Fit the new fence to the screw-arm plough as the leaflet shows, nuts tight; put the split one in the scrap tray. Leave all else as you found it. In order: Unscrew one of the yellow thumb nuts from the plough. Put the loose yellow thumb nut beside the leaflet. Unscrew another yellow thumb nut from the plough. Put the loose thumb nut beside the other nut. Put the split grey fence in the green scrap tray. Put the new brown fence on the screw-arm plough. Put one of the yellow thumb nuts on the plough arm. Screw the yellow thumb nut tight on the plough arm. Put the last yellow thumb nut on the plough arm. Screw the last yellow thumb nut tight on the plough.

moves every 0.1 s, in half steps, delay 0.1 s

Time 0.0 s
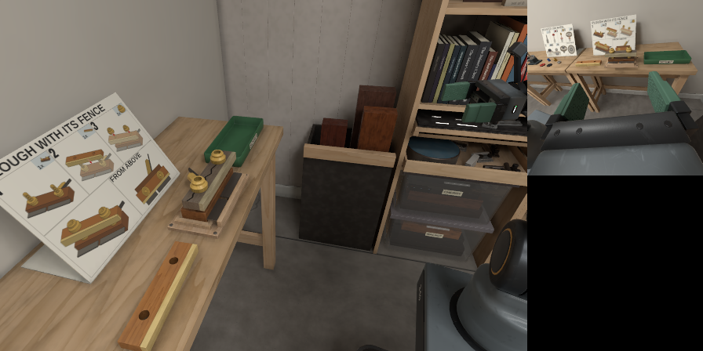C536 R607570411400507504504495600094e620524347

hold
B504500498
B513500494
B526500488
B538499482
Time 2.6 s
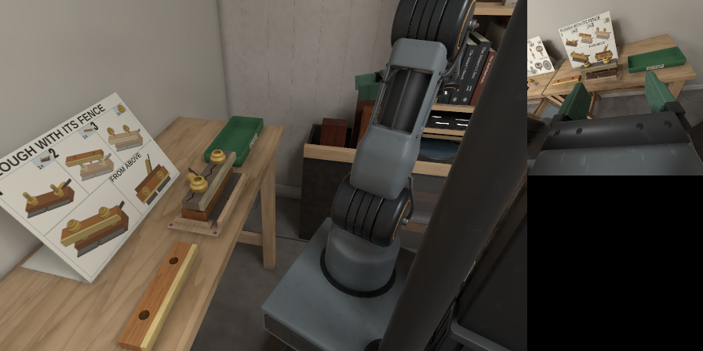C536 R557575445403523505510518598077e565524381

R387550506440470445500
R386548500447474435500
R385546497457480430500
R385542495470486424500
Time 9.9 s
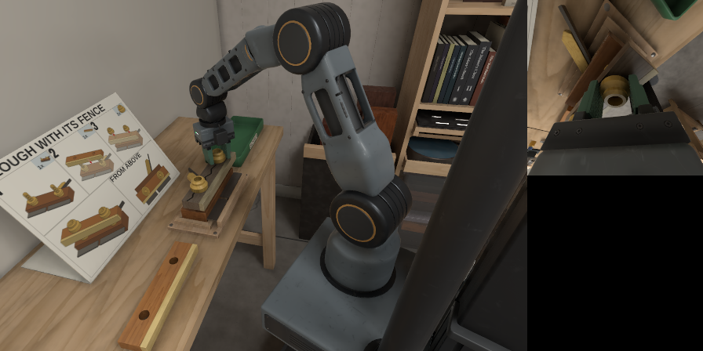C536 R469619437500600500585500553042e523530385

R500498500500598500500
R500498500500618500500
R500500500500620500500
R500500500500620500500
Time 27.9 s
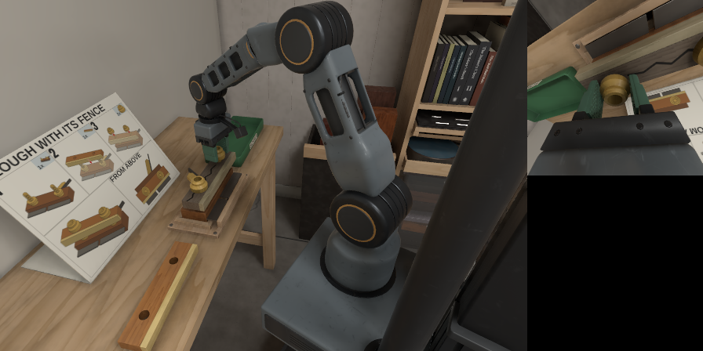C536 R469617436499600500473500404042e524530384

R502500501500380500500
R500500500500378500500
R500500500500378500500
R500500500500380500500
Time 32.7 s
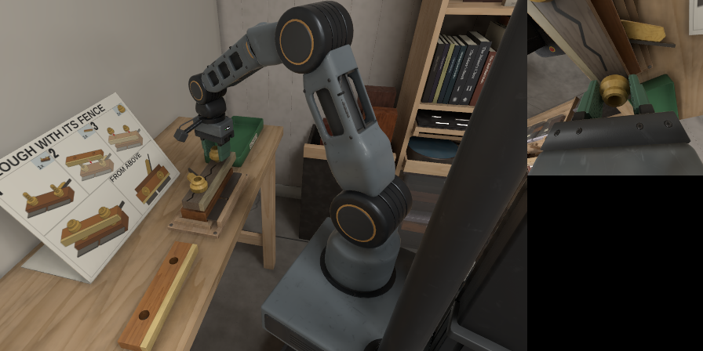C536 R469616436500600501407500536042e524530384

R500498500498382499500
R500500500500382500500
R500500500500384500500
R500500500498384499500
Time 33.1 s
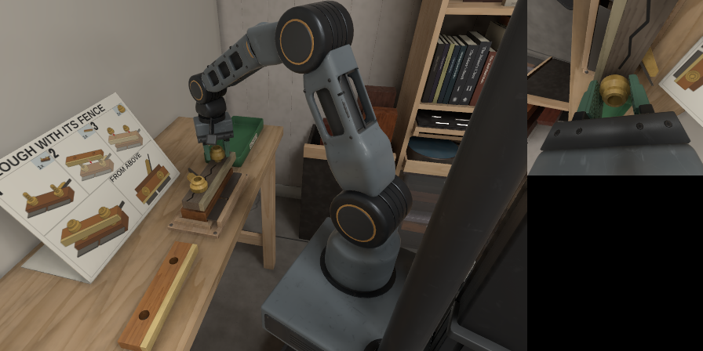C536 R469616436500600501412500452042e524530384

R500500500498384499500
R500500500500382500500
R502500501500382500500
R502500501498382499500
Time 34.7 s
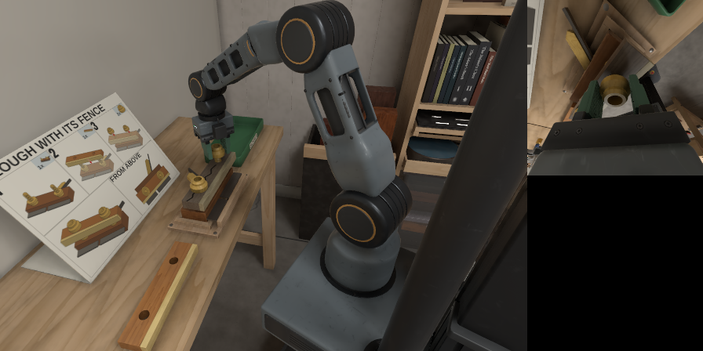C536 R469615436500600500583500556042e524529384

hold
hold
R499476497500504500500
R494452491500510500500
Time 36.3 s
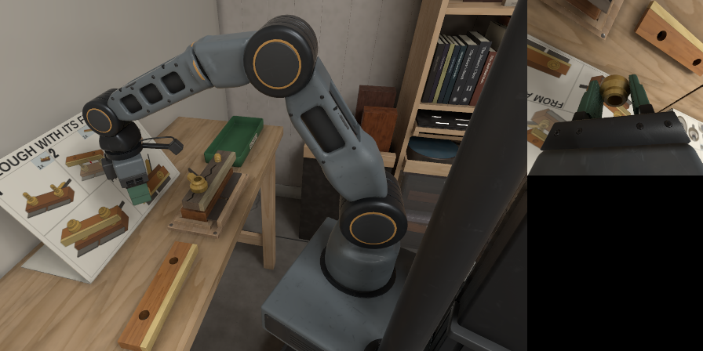C536 R430617380501600500519500402042e507534366

R485622479501586503500
R497620493499572502500
R502598501499544502500
R502572504500518500500
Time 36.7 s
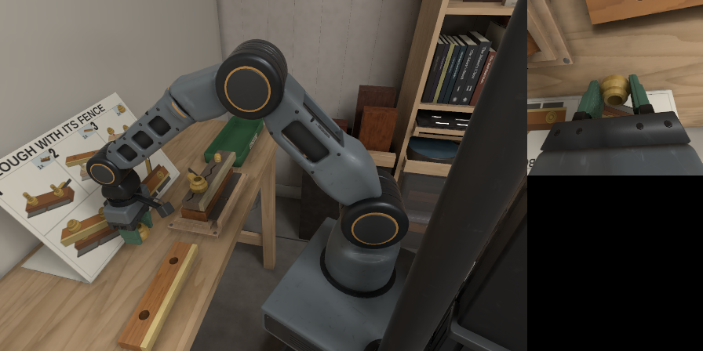C536 R428639378500600500476500403042e498542367

R501546503
R502528501
R502514501
hold
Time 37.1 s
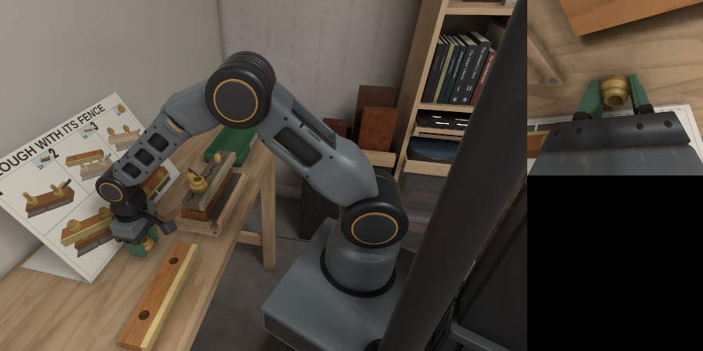C536 R429644378500600500475500403042e495544367

hold
R500500500
hold
hold
hold
R500500500500500500522
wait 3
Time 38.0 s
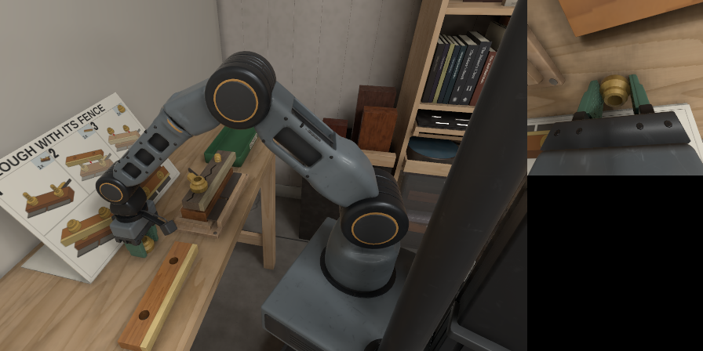C536 R429644378500600500475500403050e495544367

hold
hold
R500492500
R499474502
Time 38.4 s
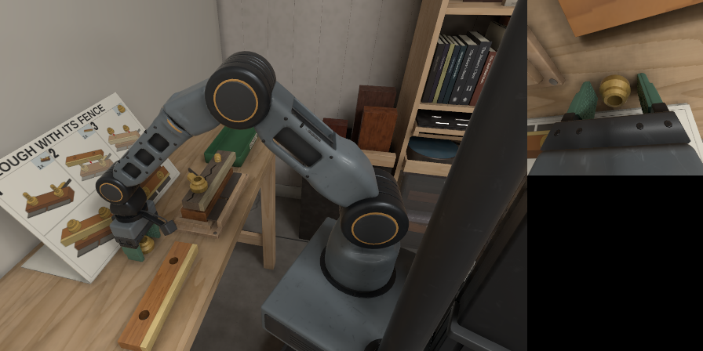C536 R429644378500600500475500403064e495544367

R499452502500510500500
R500430500500532500500
R500418500500556500500
R500418500500580500500
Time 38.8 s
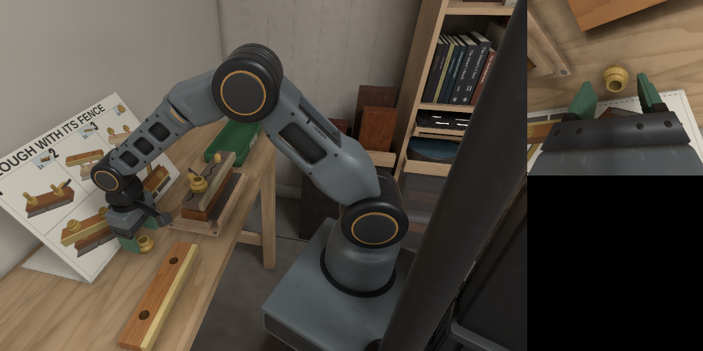C536 R429633378500600500460500408064e501539366

R500424500500594500500
R501428503500598500500
R507428507500600500500
R515432514500600500500
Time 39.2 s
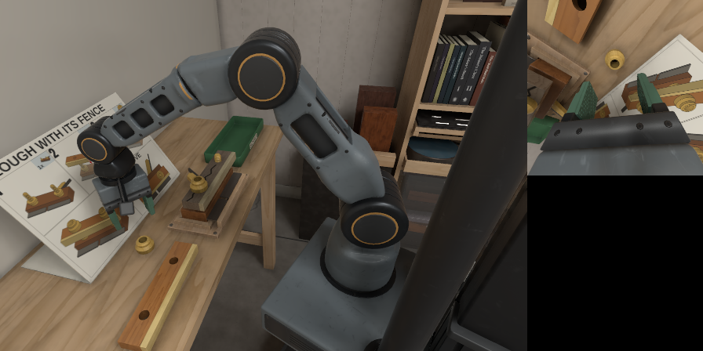C536 R429616379500600500411500455064e507534366

R525438521501600498500
R535448530501600498500
R546460536500600500500
R551474542500598500500
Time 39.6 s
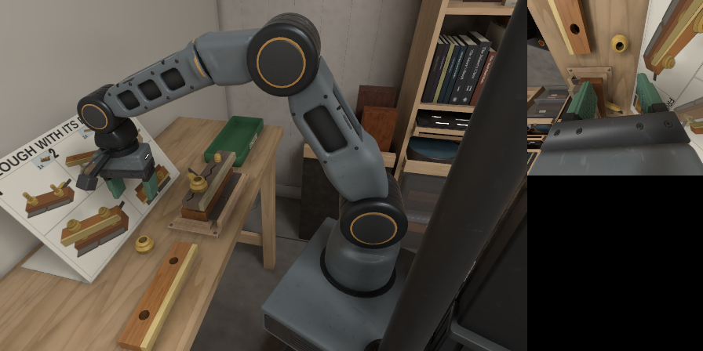C536 R435604384500600500404500527064e515529367

R555486545500598500500
R556494546501600498500
R556498546501600498500
R556500546501598498500
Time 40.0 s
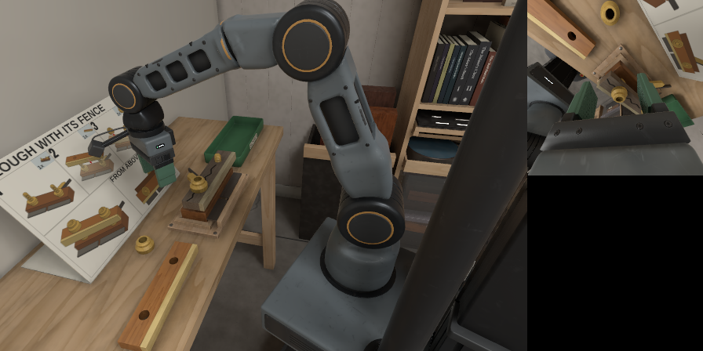C536 R449601395500600500456500590064e524525368

R556506546502596501500
R555518545502590501500
R544530535501574498500
R525536521501542498500
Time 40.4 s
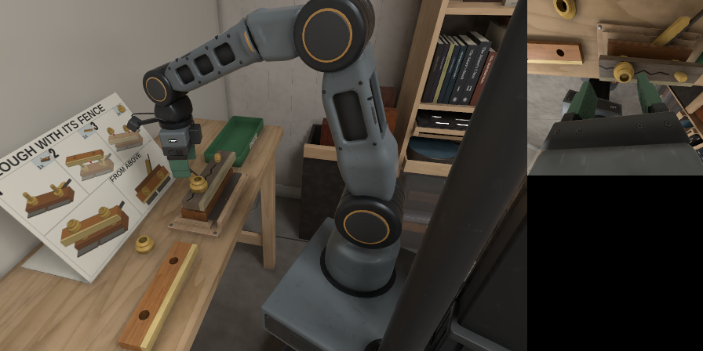C536 R459604403499600500514500599064e530524369

R510534506500516500500
R503520502500504500500
hold
hold
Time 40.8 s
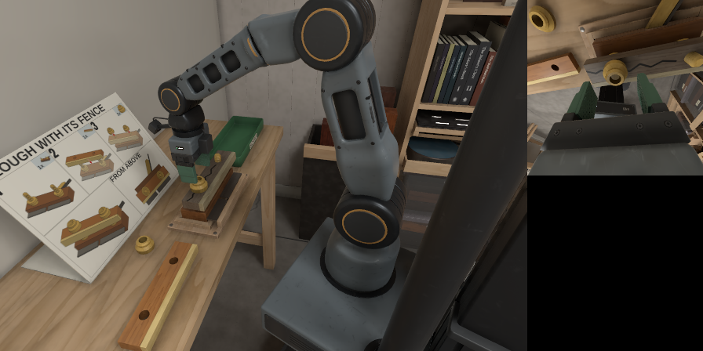C536 R461609405500600500527500596064e529524370

hold
hold
R500514500
R500530500
R498540499
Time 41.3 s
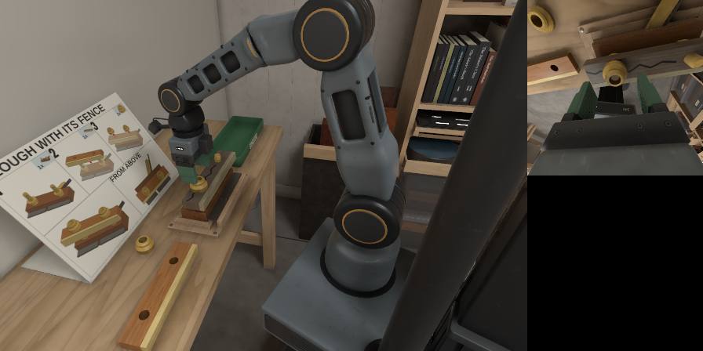C536 R461611405500600500526500596064e528524370

R500542500
R500534500
R500524500
R501512498
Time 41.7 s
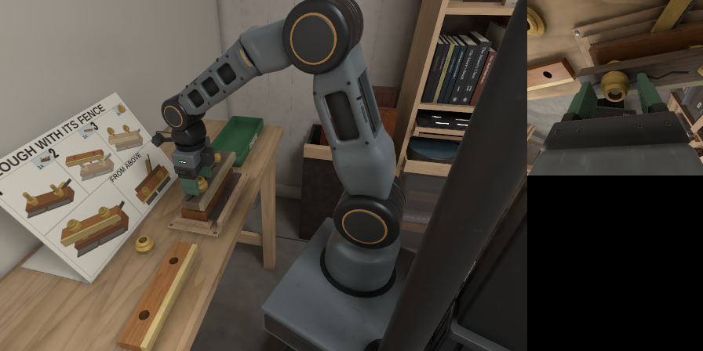C536 R461619405500600500526500596064e525526372

hold
hold
R500500500500500500466
hold
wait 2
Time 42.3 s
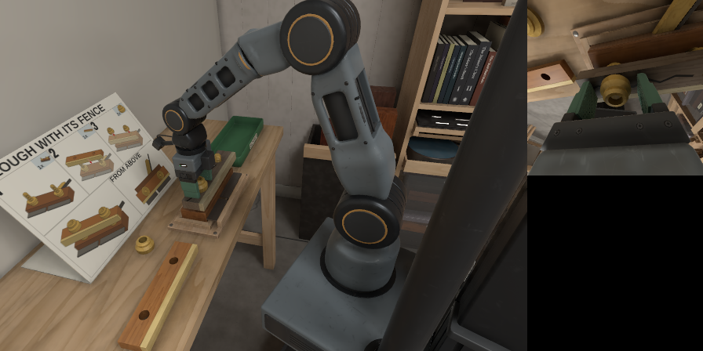C536 R461620405500600500526500596061e524526372

hold
hold
hold
hold
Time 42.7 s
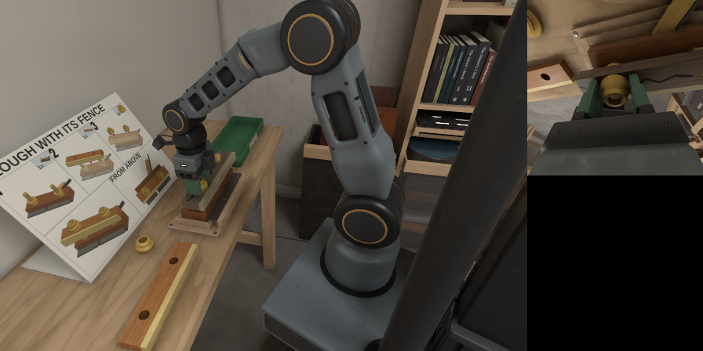C536 R461620405500600500526500596043e524526372

R500500500500492500500
R500500500498454499500
R500500500498412499500
R500500500498392499500
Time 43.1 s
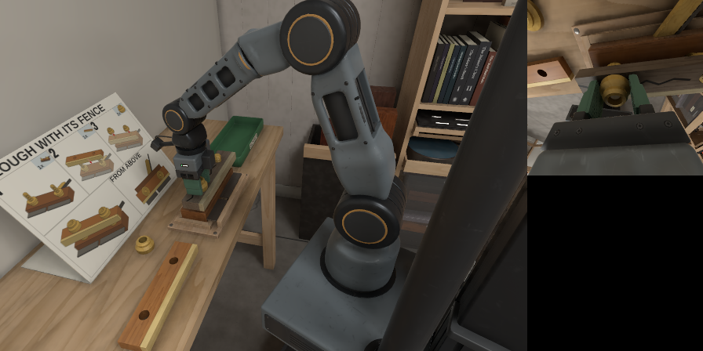C536 R461620405500600500493500600043e524526372

R500500500498388499500
R500498500497388501500
R500498500497386501500
R500498500498386499500
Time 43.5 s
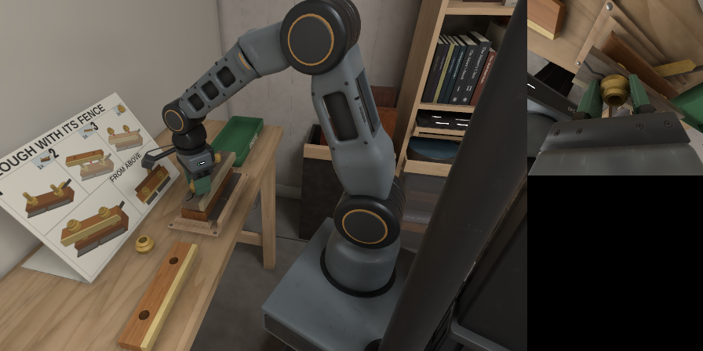C536 R461620405500600500429499570043e525526372

R500498500498388499500
R500498500498388499500
R500498500498386499500
R500498500498386499500
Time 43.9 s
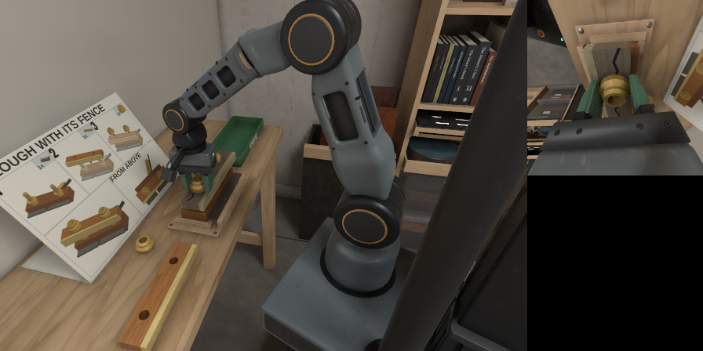C536 R461620405499600500400499494043e525526372

R500498500498388499500
R500498500498388499500
R500498500500386500500
R500498500500388500500
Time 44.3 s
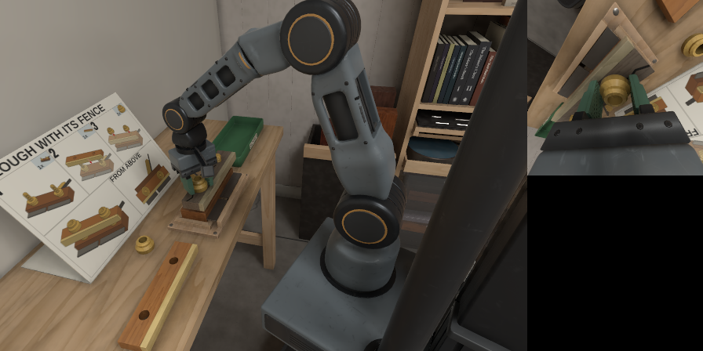C536 R461620405500600500438500422043e525526372

R500498500500388500500
R500498500500388500500
R500498500498386499500
R500498500498386499500
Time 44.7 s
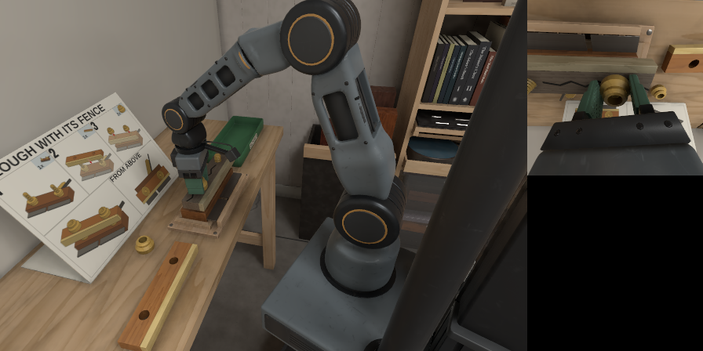C536 R461619405500600500516500401043e524526372

R500498500498386499500
R500498500497388501500
R500498500497388501500
R500498500498388499500
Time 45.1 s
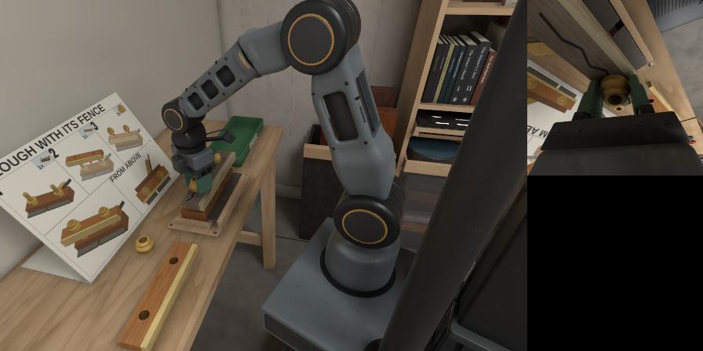C536 R461619405500600500589500455043e525526372

R500498500498386499500
R500498500498386499500
R500498500500388500500
R500498500500388500500
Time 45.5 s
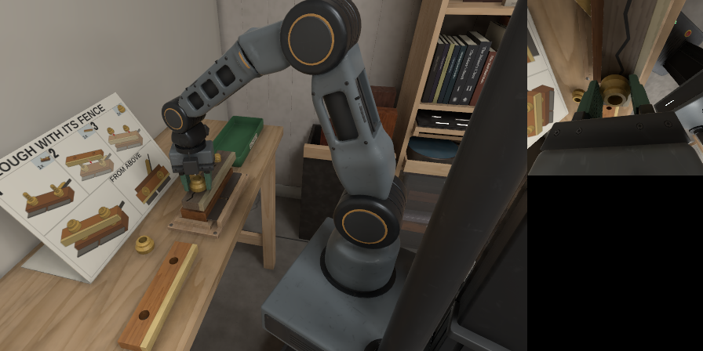C536 R461619405500600500596500527043e525526372

R500498500498394499500
R500498500498432499500
hold
hold
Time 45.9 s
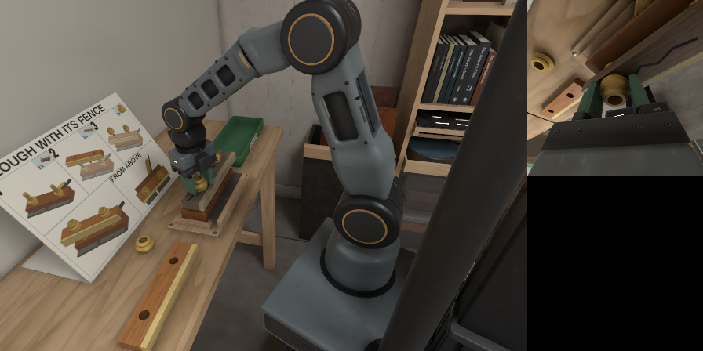C536 R461619405500600500563500577043e525526372

R500498500500500500500
R500498500500500500510
R500498500500504500509
R500498500500516500500
R500498500500556500500
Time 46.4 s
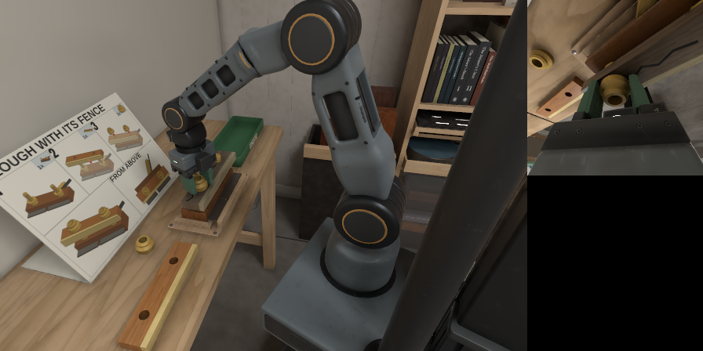C536 R461619405500600500567500574043e525526372

R500500500501596498500
R500502500501616498500
R500500500500620500500
R500500500502622501500
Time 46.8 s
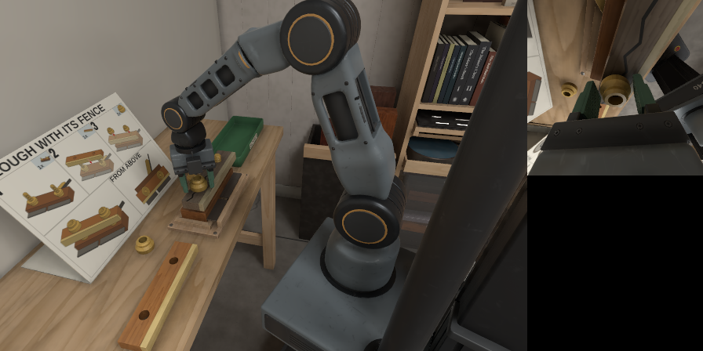C536 R461619405500600500600500505053e525526372

R500500500501620498500
R500500500501620498500
R500500500500620500500
R500500500502620501500
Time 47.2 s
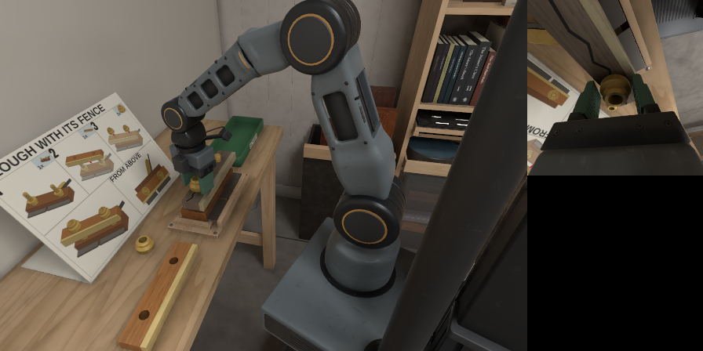C536 R461619405500600500566500425052e525526372

R500500500501622498500
R500500500501622498500
R500500500500620500500
R500500500502620501500
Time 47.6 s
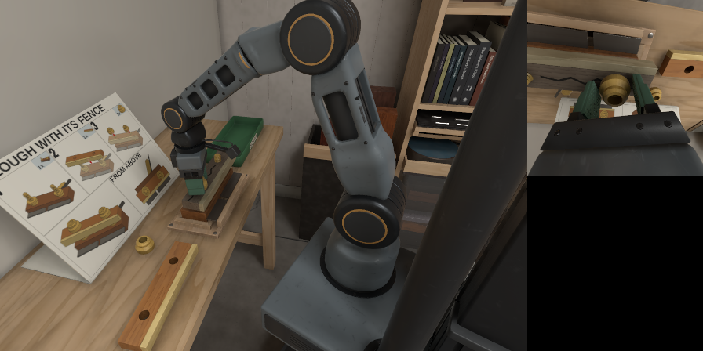C536 R461619405500600500471500404052e525526372

R502500501500622500500
R500500500500620500500
R500500500501620498500
R500500500501620498500
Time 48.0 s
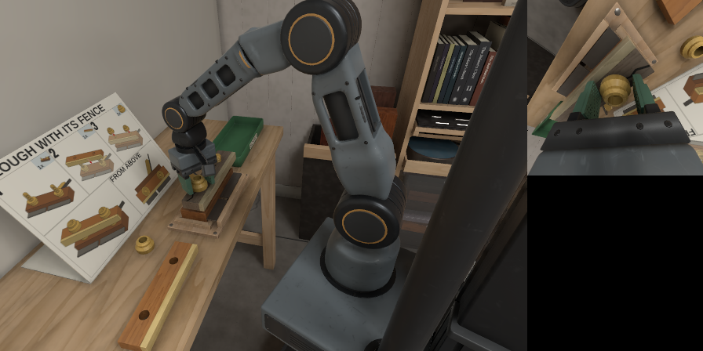C536 R461619405501600500407500463052e525526372

R500500500500620500500
R500500500502620501500
R500500500503620499500
R500500500501622498500
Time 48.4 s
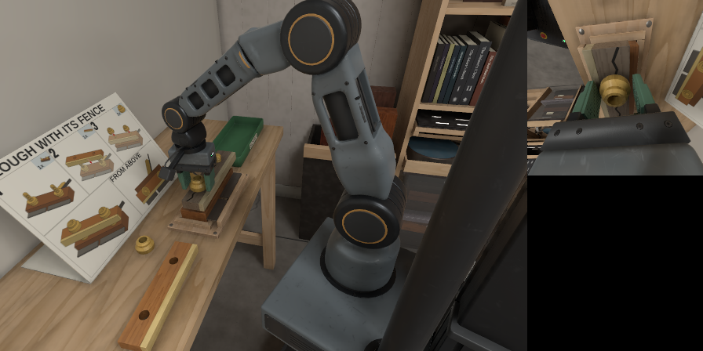C536 R461619405500600500408500539052e525526372

R500500500500622500500
R500500500502620501500
R500500500502620501500
R500500500500620500500
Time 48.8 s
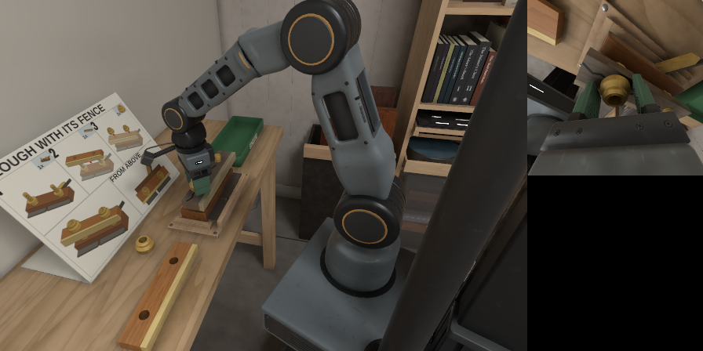C536 R461619405500600500473500596052e525526372

R500500500500612500500
R500500500501572498500
hold
hold
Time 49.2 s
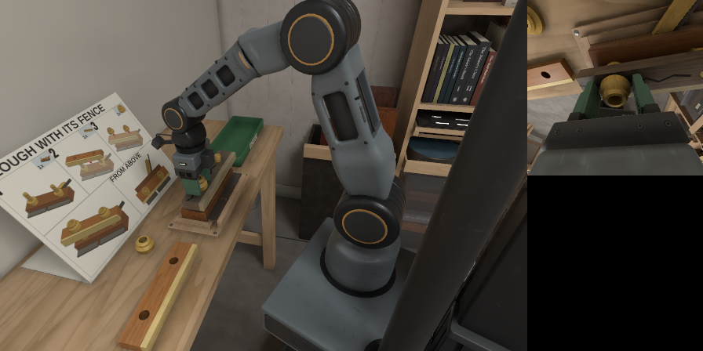C536 R461619405501600500527500596052e524526372

hold
R500500500500496500478
R500500500499484502500
R500500500499444502500
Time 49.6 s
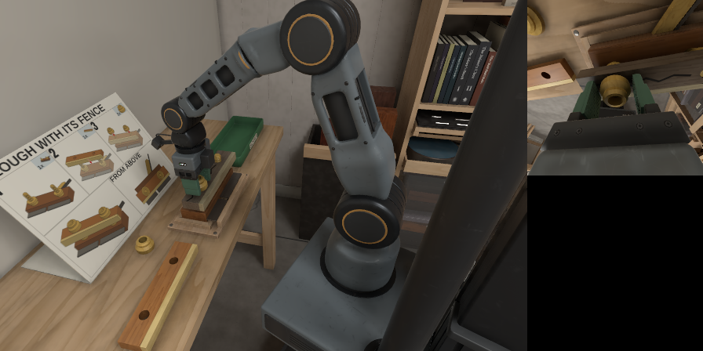C536 R461619405500600500522500598050e525526372

R500500500500404500500
R500500500500384500500
R500500500499380502500
R500500500499378502500
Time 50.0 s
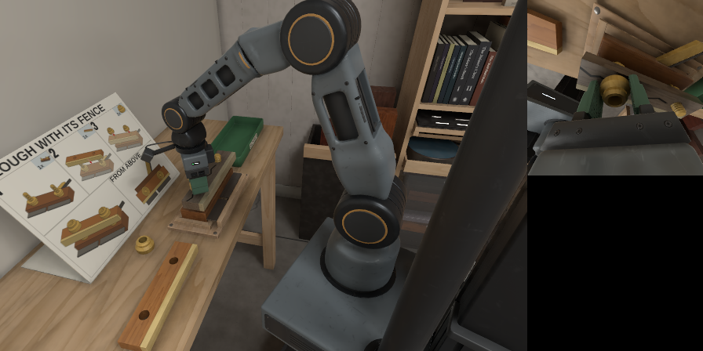C536 R461619405500600500446500584043e525526372

R500500500500378500500
R500500500500380500500
R500500500498380499500
R500500500498380499500
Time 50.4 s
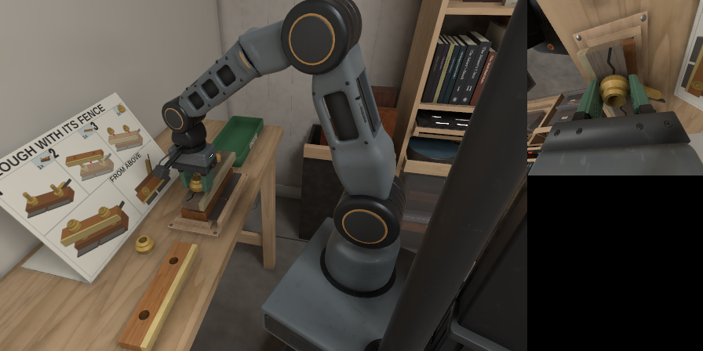C536 R461619405500600500400500499043e525526372

R500500500498380499500
R500500500498378499500
R500500500498378499500
R500500500500378500500
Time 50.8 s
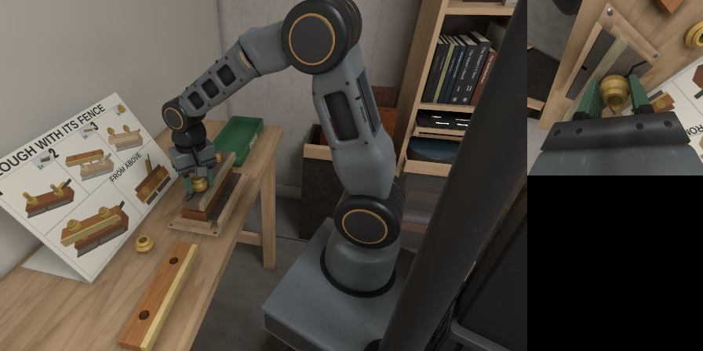C536 R461619405500600500438500421043e525526372

R500500500500380500500
R500500500498380499500
R500500500498380499500
R500500500497378501500
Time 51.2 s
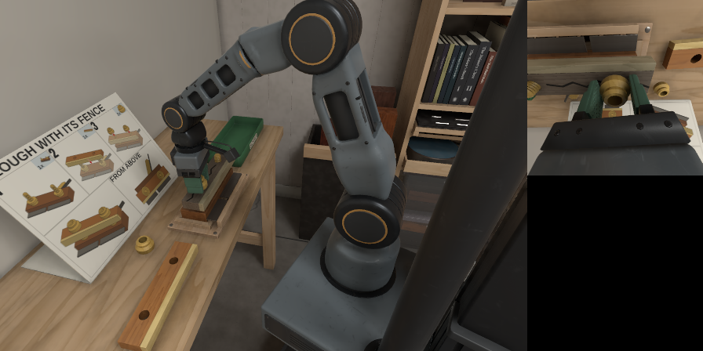C536 R461619405500600500511500401043e525526372

R500500500497378501500
R500500500498380499500
R500500500498380499500
R500500500498380499500
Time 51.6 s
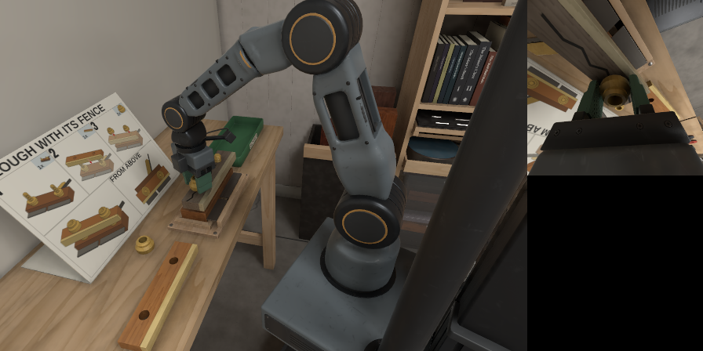C536 R461619405500600500585501447043e525526372

R500498500498378499500
R500498500498378499500
R500498500498380499500
R500498500498380499500
